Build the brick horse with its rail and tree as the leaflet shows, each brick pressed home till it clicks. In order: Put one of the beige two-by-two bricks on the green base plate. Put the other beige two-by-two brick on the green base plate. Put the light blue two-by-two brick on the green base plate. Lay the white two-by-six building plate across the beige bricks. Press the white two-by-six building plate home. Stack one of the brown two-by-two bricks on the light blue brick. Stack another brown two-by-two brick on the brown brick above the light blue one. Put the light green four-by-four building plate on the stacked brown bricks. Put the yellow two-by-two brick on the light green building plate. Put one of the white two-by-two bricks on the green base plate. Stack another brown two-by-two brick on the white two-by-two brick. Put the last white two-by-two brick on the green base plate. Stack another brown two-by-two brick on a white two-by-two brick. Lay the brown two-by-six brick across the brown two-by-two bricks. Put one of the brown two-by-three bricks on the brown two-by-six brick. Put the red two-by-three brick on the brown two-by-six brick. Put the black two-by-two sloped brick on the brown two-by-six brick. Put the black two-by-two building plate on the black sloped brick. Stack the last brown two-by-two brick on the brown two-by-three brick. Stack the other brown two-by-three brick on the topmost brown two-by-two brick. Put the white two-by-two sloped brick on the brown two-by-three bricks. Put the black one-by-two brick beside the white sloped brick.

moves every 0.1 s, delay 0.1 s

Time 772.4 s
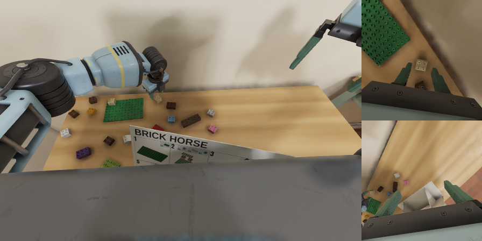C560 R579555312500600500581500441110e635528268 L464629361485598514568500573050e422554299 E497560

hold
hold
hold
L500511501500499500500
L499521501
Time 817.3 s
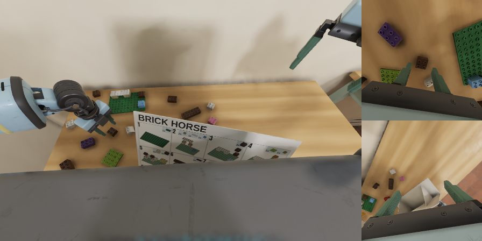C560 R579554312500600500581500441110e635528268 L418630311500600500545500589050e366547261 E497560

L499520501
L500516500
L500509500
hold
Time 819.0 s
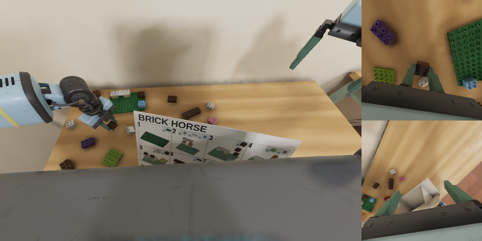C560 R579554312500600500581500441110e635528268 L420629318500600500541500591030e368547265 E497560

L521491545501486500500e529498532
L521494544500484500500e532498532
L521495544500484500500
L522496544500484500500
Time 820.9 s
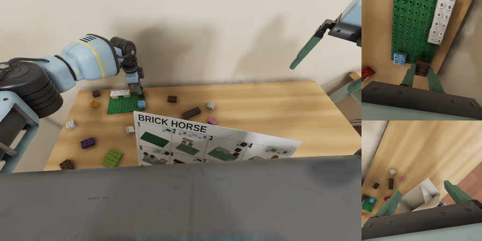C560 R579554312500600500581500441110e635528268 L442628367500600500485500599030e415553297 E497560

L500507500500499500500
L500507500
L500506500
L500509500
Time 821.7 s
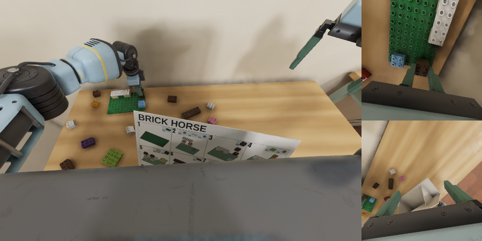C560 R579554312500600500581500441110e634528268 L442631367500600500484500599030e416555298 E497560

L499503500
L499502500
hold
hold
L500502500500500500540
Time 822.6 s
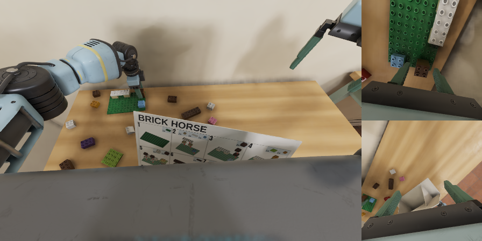C560 R579554312500600500581500441110e635528268 L442632367500600500484500599067e416555297 E497560

hold
hold
hold
L500493498
L499480494
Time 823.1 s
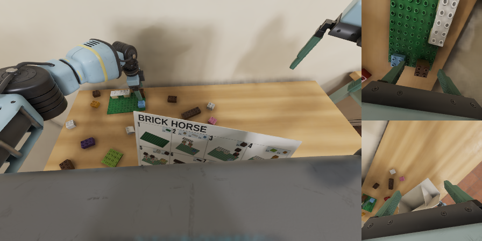C560 R579554312500600500581500441110e635528268 L442632366500600500484500599083e416555297 E497560

L496475484500502500500
L493481470500504500500
L490489459499506500500e456484484
L489494453499508500500
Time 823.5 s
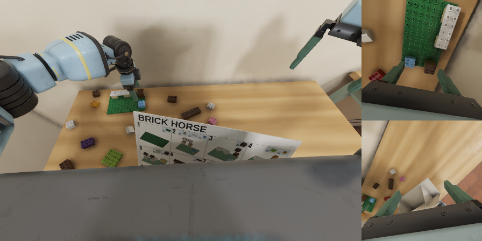C560 R579554312500600500581500441110e635528268 L440623357500600500488500599083e404549294 E497560

L489498450500509500500
L489501449500509500500
L489501449499510500500
L488501449499510500500
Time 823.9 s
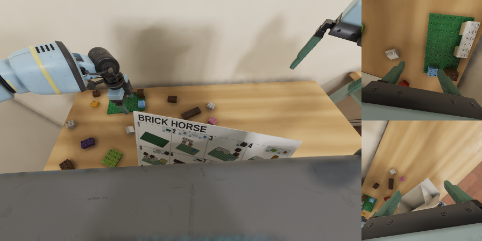C560 R579554312500600500581500441110e635528268 L436622336500600500501500600083e386545284 E497560

L488502449499510500500
L489502449500511500500e474497473
L489501449500511500500e474496471
L489501449499510500500e477499471
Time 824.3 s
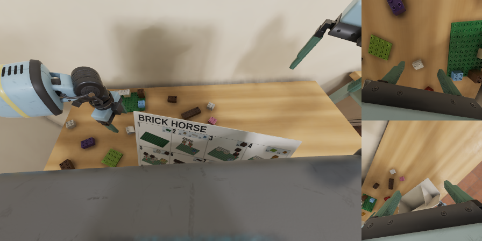C560 R579555312500600500581500441110e635528268 L432622314500600501517499599083e374544272 E497560

L489502449499509500500e478499470
L489502450500509500500
L489505452499508500500
L491511459499507500500
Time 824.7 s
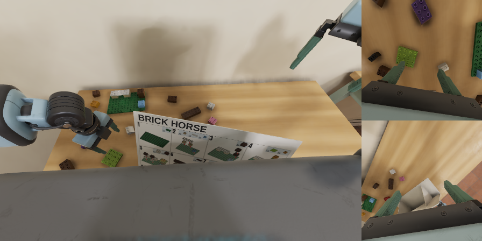C560 R579554312500600500581500441110e635528268 L427623292500600501530499595083e364543258 E497560

L493516470500505500500
L497514485500503500500
L499509496
hold
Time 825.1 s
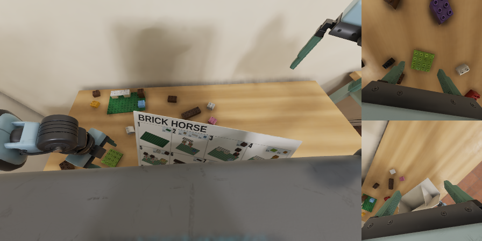C560 R579554312500600500581500441110e635528268 L425628282500600501537499593083e360546250 E497560

hold
L500500500
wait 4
L500512501
L500524501
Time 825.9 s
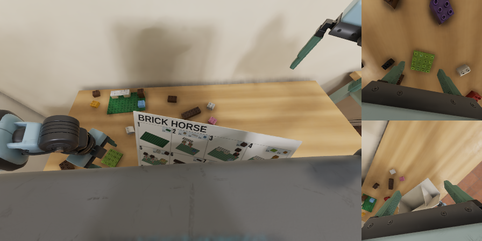C560 R579554312500600500581500441110e635528268 L425629282500600500536500593083e360547250 E497560

L501526501
L501520501
L500511500e503501505
Le502498503
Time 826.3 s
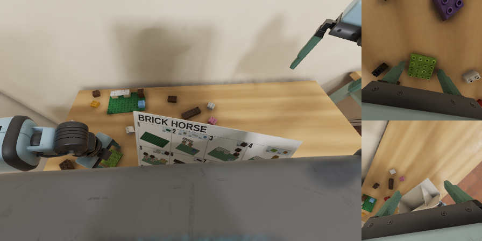C560 R579554312500600500581500441110e635528268 L425638282500600500536500593083e362551253 E497560

hold
hold
L500500500500500500460
L500500500500500500460
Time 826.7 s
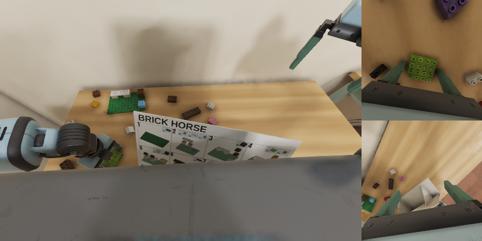C560 R579555312500600500581500441110e635528268 L425639282500600500537500593083e362551253 E497560

L500500500500500500460
L500500500500500500460
L500497501500500500490
L500486504500500500490
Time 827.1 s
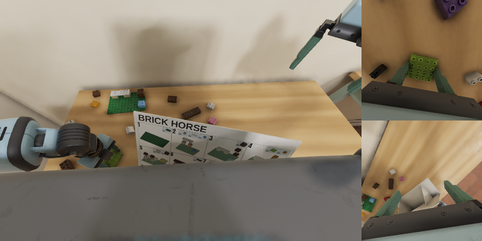C560 R579555312500600500581500441110e635528268 L425639282500600500537500593063e362551253 E497560

L502475510500499500490
L506473524500496500500
L509478538499494500500
L511485547499493500500
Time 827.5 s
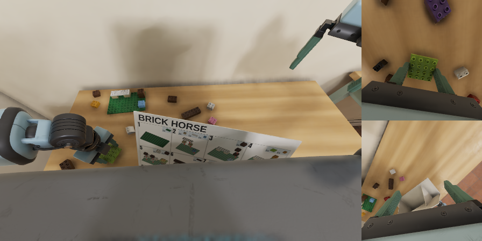C560 R579554312500600500581500441110e635528268 L426631287500600501534499594063e362547255 E497560

L512490550500492500500e520494532
L511493551501491500500e522495531
L511493551501490500500e523497529
L512494550500490500500e525499528
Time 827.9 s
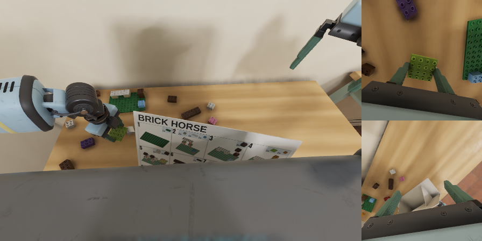C560 R579554312500600500581499441110e635528268 L430626308500600500523500597063e370545268 E497560

L512494550500490500500e526499527
L511494550501490500500
L511493551501490500500
L512493551501490500500
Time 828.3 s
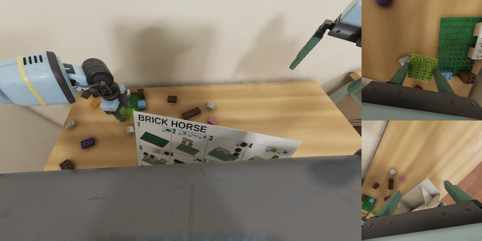C560 R579554312500600500581499441110e634528268 L435623330500600500508500600063e381545280 E497560

L512494550500490500500
L511495550500491500500
L511497550501492500500
L509504544501493501500
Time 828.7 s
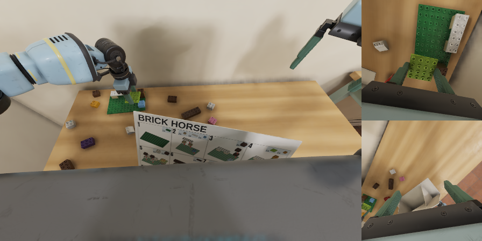C560 R579554312500600500581500441110e635528268 L439621352500600499493501600063e397546291 E497560

L507511534501494501500
L503512519
L500510507501499500500
L499505501
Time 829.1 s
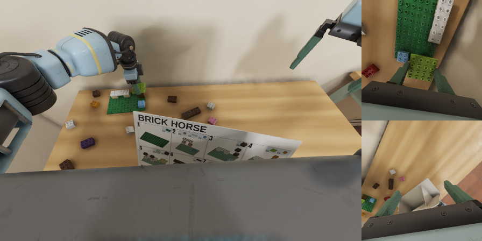C560 R579554312500600500581500441110e634528268 L442624366500600499485501599063e414551297 E497560

hold
hold
hold
hold
hold
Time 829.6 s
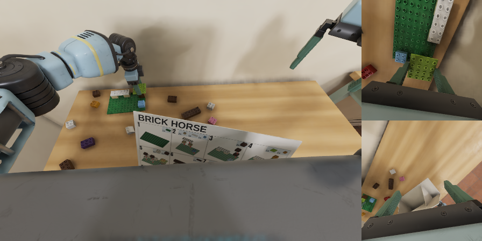C560 R579554312500600500581500441110e635528268 L442625367500600500485500599063e414551297 E497560

hold
L499504500
L499507500
L500507500
L500506500
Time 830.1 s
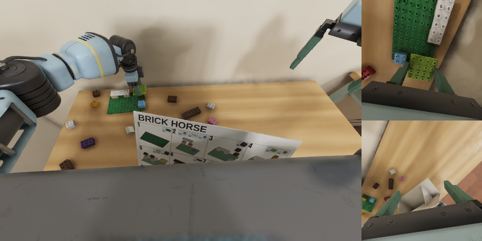C560 R579554312500600500581500441110e635528268 L442627367500600500484500599063e414552297 E497560

L500509500
L500512500
hold
hold
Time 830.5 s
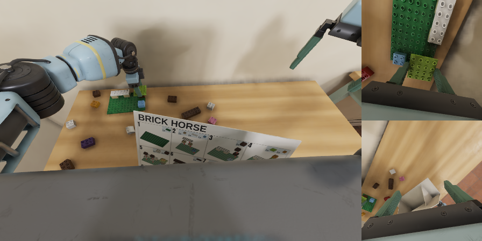C560 R579554312500600500581500441110e634528268 L442629367500600500484500599063e415554298 E497560

L500506500
L500503500
L500502500
hold
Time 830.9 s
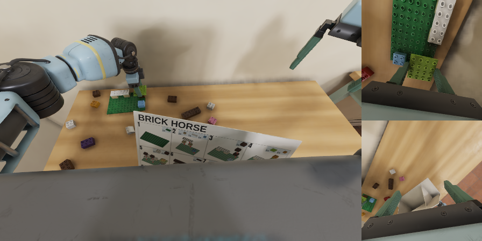C560 R579554312500600500581500441110e635528268 L442629367500600500484500599063e415553298 E497560

hold
L500502500500500500520
hold
hold
hold
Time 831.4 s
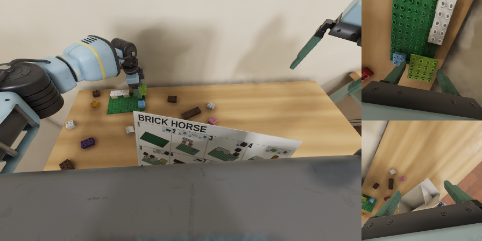C560 R579554312500600500581500441110e635528268 L442629367500600500484500599083e415554297 E497560

L498493500
L495481499
L483476496500502500500
L468481491500505500500
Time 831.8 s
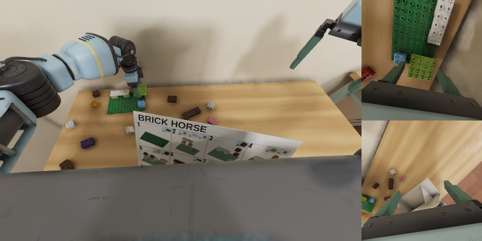C560 R579554312500600500581500441110e634528268 L441625366500600500484500599083e413552297 E497560

L456490488500507500500
L453497487500509500500e463491484
L452501487500510500500e466495483
L452502488500510500500e469498482
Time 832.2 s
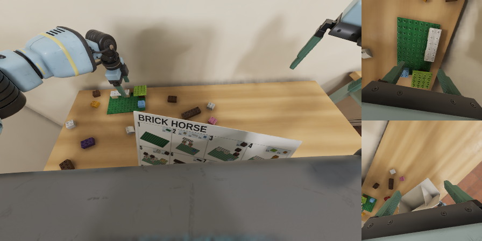C560 R579554312500600500581500441110e635528268 L425620362500600501494499600083e398547291 E497560

L452504487499510500500
L452504487499510500500
L452505487500510500500
L453505488500510500500
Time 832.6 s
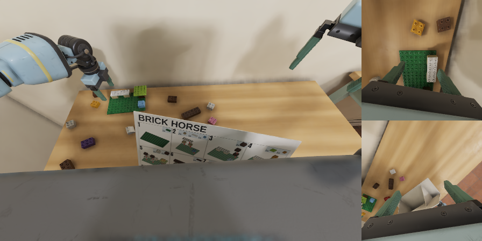C560 R579555312500600500581500441110e635528268 L404622356500600500510500600083e386547283 E497560

L457509489500509500500
L465515491500507500500
L477517494500504500500
L490512497
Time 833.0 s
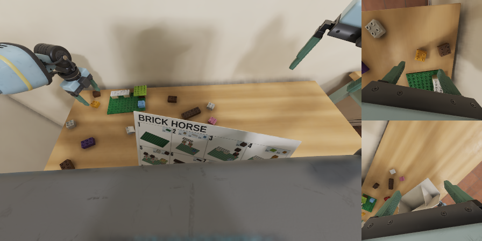C560 R579555312500600500581500441110e635528268 L386626350500600500523500597083e378549277 E497560

L498507499
L500503500500500501500
hold
hold
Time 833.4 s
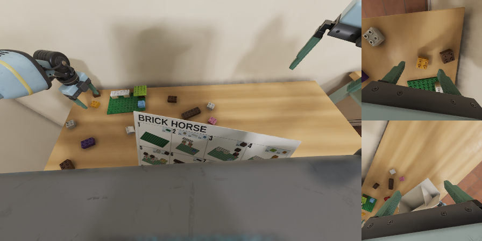C560 R579555312500600500581500441110e635528268 L383629349500600500524500597083e378551276 E497560

hold
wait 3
L499510501500500500468
L499520502
L499522501500499500500
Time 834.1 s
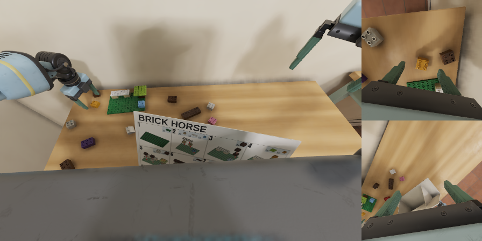C560 R579555312500600500581500441110e634528268 L383632350500600500524500597076e379552277 E497560

L500516501
L500509500
hold
hold
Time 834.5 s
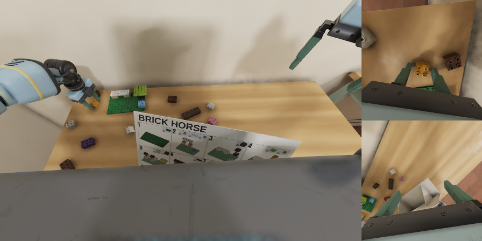C560 R579555312500600500581500441110e635528268 L383638350500600500523500597051e381556278 E497560

L500500500500500500460
L500500500500500500460
L500500500500500500460
L500500500500500500490
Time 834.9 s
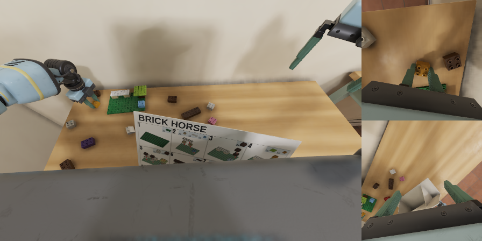C560 R579555312500600500581500441110e635528268 L383638350500600500523500597031e381556278 E497560

L500498500500500500490
L503487501500500500490
L508475502
L522471505500497500500
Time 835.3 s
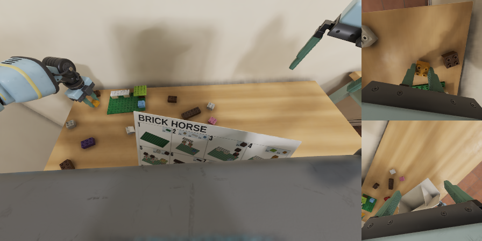C560 R579555312500600500581500441110e635528268 L384635350500600500523500597030e380555278 E497560

L536474509499494500500e509485510
L545481512499492500500e517488516
L548486512500491500500
L549489512500490499500
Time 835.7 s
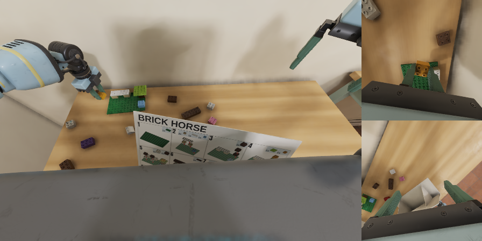C560 R579554312500600500581500441110e634528268 L400624355499600500514500599030e383549281 E497560

L548491511500490499500
L548490512500490500500
L548490513500491500500
L549491513500491500500
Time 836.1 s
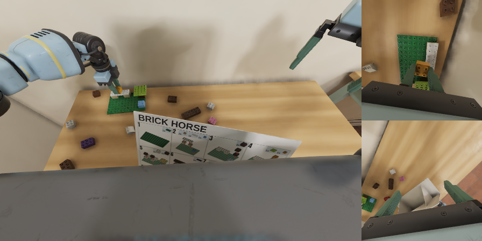C560 R579555312500600500581500441110e635528268 L420620360500600500499500600030e394547289 E497560

L547493512500491500500
L541500510500493500500
L532508508500494500500
L518511505
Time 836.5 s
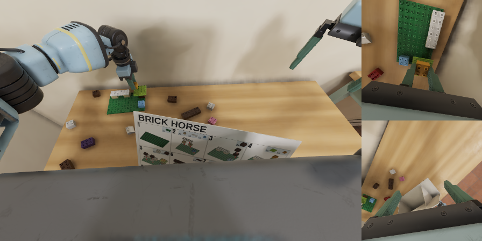C560 R579555312500600500581500441110e634528268 L439619366500600500487500599030e408547296 E497560

L506508502
L500505500
hold
hold
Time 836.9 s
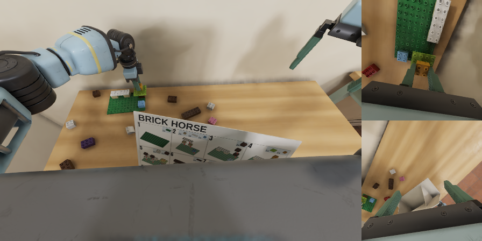C560 R579554312500600500581500441110e635528268 L442622367500600500485500599030e413550297 E497560

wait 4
L500503500500499500500
L500506501
L500507501500499500500
L500507500
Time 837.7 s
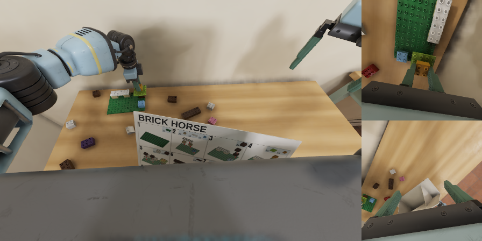C560 R579555312500600500581500441110e635528268 L442623367500600500485500599030e414550297 E497560

L500509500
L500511500
L500511500
hold
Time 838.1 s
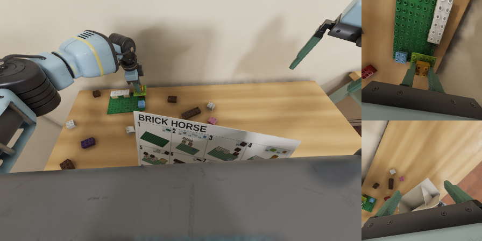C560 R579555312500600500581500441110e634528268 L442625367500600500484500599031e414552298 E497560

L500505500
L500502500
hold
hold
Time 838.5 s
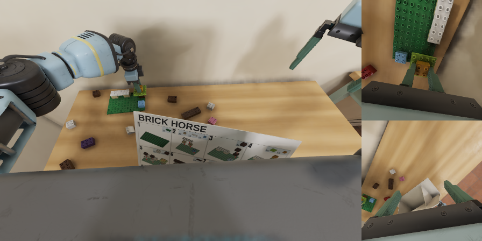C560 R579555312500600500581500441110e635528268 L442625367500600500484500599030e414552298 E497560

hold
L500502500500500500520
hold
hold
L500500500
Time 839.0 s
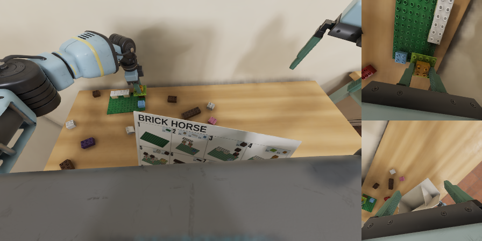C560 R579555312500600500581500441110e635528268 L442626367500600500484500599045e414552298 E497560

L500497500
L499485499
L496473498
L483470492500497500500
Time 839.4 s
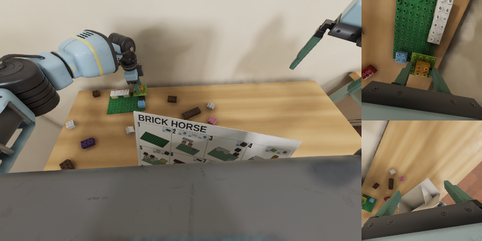C560 R579555312500600500581500441110e635528268 L442623367500600500484500599050e413551297 E497560

L470478485500494500500
L459493481500492500500e458489484
L456507479499491500500
L456515478499490499500
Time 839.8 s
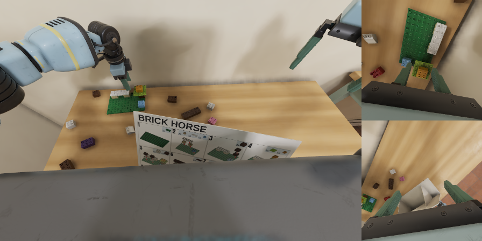C560 R579554312500600500581500441110e635528268 L431614361499600500477499597050e399544292 E497560

L456517478500491499500
L456518479500491500500
L457516480500492500500
L465514484500494500500
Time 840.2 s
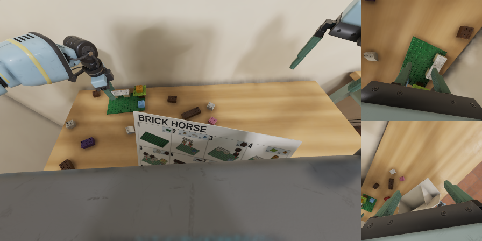C560 R579554312500600500581500441110e635528268 L412621351500600500463500593050e384546282 E497560

L475510488500496500500
L487505494
hold
hold
